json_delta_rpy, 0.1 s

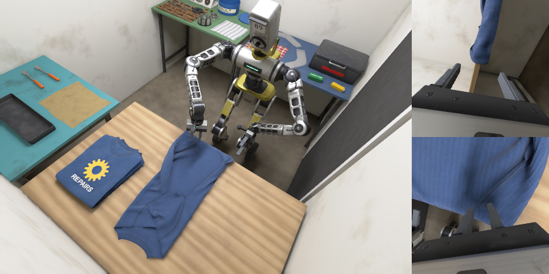R 590 -59 831, 18 11 -98, 55 -84 0, 32. L 454 170 765, 100 -1 0, 0 0 -100, 86. Base. Camera 1217 326 1841, -53 -28 -80, -55 83 8

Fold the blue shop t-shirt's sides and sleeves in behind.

{"right": {"position": {"x": 0.1, "y": 0.2, "z": -4.1}, "rotation": {"roll": -0.3, "pitch": 0.9, "yaw": -0.5}}}
